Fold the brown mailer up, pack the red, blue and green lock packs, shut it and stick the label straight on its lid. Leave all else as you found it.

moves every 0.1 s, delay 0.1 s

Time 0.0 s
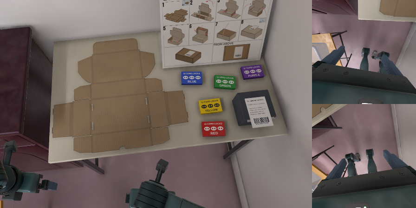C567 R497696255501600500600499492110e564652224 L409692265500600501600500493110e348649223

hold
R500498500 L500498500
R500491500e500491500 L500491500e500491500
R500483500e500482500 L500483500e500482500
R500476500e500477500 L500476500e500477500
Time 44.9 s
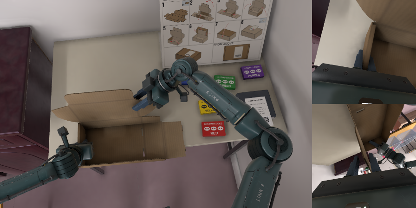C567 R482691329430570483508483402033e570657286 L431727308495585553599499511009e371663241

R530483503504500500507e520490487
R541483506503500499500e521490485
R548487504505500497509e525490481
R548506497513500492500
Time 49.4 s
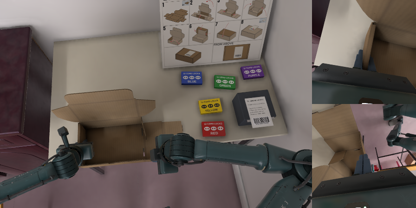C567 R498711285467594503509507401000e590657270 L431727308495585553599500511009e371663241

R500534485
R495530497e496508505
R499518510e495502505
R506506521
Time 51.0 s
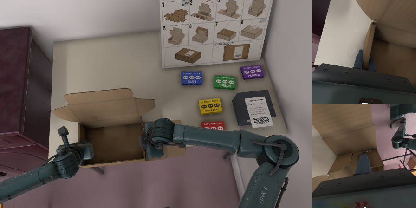C567 R488723300474597502509505401000e575662282 L431727308494585553599500512009e371663241

R481502486502500497500e481499511
R486501486502500498500
R492501491
hold
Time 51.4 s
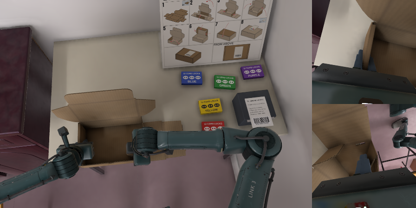C567 R480724295478597506510508401000e566662287 L431727308494585553599500511009e371663241

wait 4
R500501501
hold
hold
R505490505
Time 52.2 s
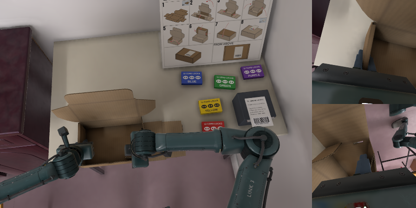C567 R479724294478597506510508401000e566663287 L431727308494585553599500511009e371663241

R511478509501500501500
R520466504505499506500
R530464496508498511500
R544479494507498513500
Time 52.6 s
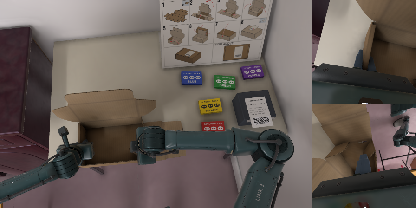C567 R485713295473596510510513401000e572659285 L431727308495585553599500511009e371663241

R554501497504498513500
R559515500502498512500
R560518501502497511500
R560519501502497510500
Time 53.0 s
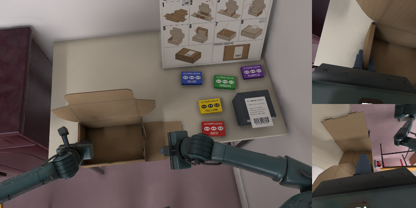C567 R507713294455588515509521403000e598656260 L431727308495585553599500511009e371663241

R559520502502498510500
R555525504502498510500
R545531505502498509500
R518540507501498505500
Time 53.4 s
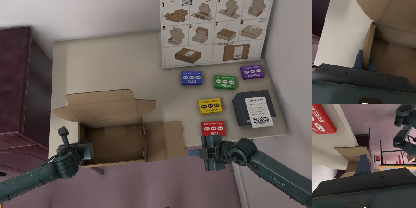C567 R531723294442580516508525404000e608649236 L431727308494585553599500511009e371663241

R492545509
R480538508500499500500
R483526505 L500508501
R490512502
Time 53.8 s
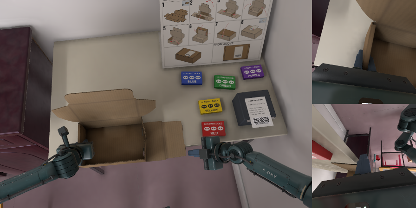C567 R529739297439578515509526404000e606653243 L431727308495585553599500511009e371663241

R496504501
hold
hold
hold
R496501501
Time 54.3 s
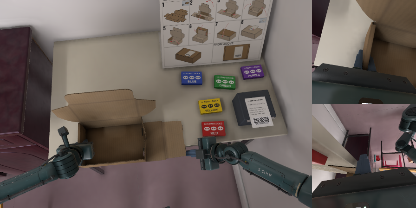C567 R528740297439578515509526404000e605655246 L431727308494585553599500511009e371663241

R493499501
R494489502
R497478502501499500500
R498472501505494499500
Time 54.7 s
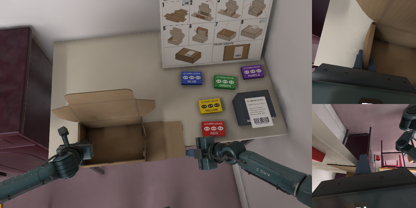C567 R526739298439578515509526404000e605655246 L431727308494585553599500511009e371663241

R495472500508489498500
R491472501510486497500
R488473502511485496500
R484473502512485496500
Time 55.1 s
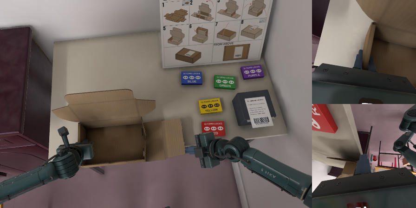C567 R524727298440578515522535409000e606652243 L431727308495585553599500511009e371663241

R481474502512485496500
R478475502512486495500
R477477502512486493510
R478481502512486493500
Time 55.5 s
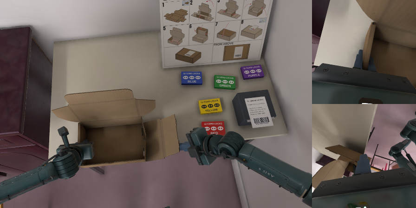C567 R517716299441579516543547423000e606652245 L431727308494585553599500511009e371663241

R478484501512486493517
R478487500512486492500e490501521 Le502505501
R478489500511486492511e488499524
R477492502511486491500
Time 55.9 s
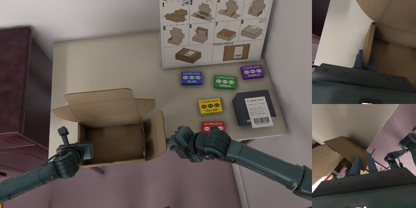C567 R508708299447582519562554443019e603654252 L431727308494585553599500512009e371663241

R476494504511487491512
R474496506511487490500
R474497507511486490510
R476501508510486492500
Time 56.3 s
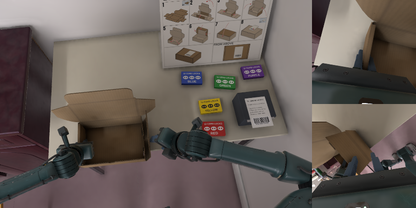C567 R498705300454586523579551466040e595654265 L431727308494585553599500512009e371663241

R480506508509487493508
R482511508509487493500
R483514509510486493503
R485518511510486492500
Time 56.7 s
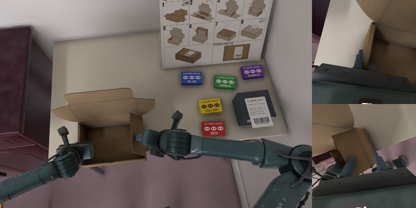C567 R489707303459587526589545490055e586655275 L431727308494585553599500512009e372663241

R488519512511487491500
R491519512511488491500e482502513
R494518513510490491497
R496517512508495492500
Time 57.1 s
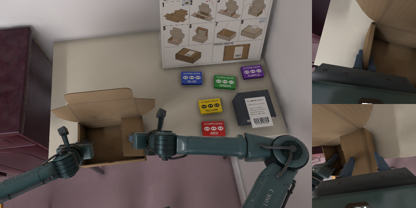C567 R484714307463587532593534514058e578657281 L431727308494585553599500512009e372663241

R498518509507500493490
R501519506506504491500
R504518505506506489488
R505518507507507488500
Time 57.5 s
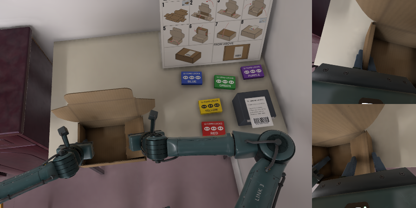C567 R483720310472587541596521520046e572659285 L431727308494585553599500512009e371663241

R506516511508508489490
R505515513507507491500
R504512514506506492488
R506508510
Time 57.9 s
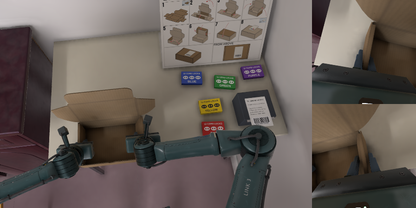C567 R485726314489585552599505513028e564662288 L431727308494585553599500512009e372663241

R510507507501502497490
R511506506500502497490
R511505505500502497490
R510505505500502497490
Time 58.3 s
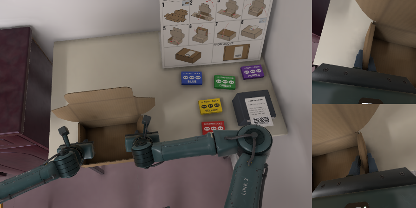C567 R485726315491584554599503512021e563662289 L431727308493585552599500513009e372663241

R509505505500502496491
R508506505500502496492
R507506504500502497492
R506506504499502497493
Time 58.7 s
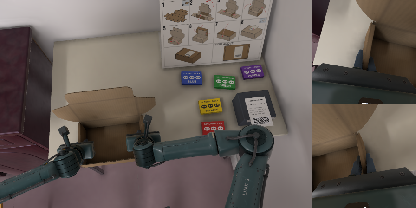C567 R486726315492583555599503512014e564662289 L431727308494585552599500513009e372663241

R505506504499502497494
R505506504499502498495
R505506504499502499497
R505509504
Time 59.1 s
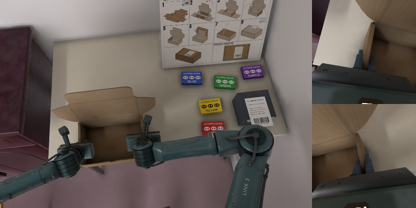C567 R487726316493583555599501512009e563662289 L431727308494585552599500513009e372663241

R505513504
R505516504
R505520504
R504523504
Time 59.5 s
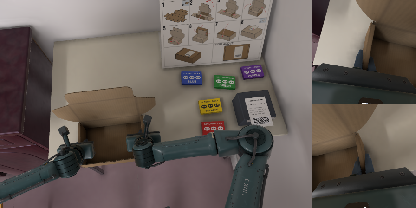C567 R487727316493583555599501512009e563663289 L431727308494585552599500513009e372663242

R505525503499502499507
R505523502
R504522503
R504522503
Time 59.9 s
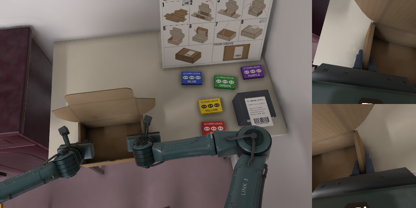C567 R487730316493584554599500511010e563664289 L431727308494585552599500513009e372663242

hold
hold
R505520504502502500500
hold
hold
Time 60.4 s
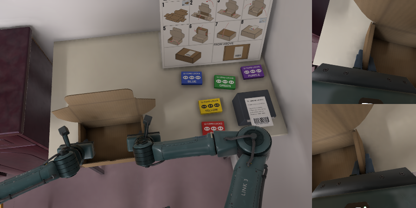C567 R487730315493585552599501511010e563664289 L431727308494585552599499513009e372664242

R505513504502502499492 L500506501
R505507504 L501503502
R505502504 L501499502
R504498504503502500504 L501496502
R504498504 L500495501
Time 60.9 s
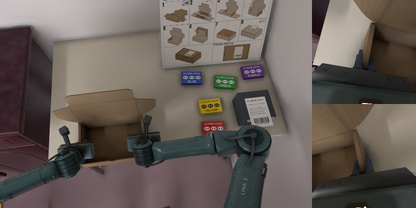C567 R487730315494585553599500511009e563664289 L431727308493585553599500512009e372664242

hold
hold
hold
hold
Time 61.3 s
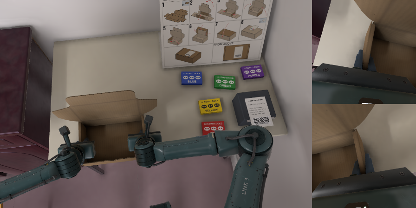C567 R487729316493584554599501511009e564663288 L432726309493584555599500512009e372663242

hold
B503498500
B514493500
R502501502 B529486500
B542479501
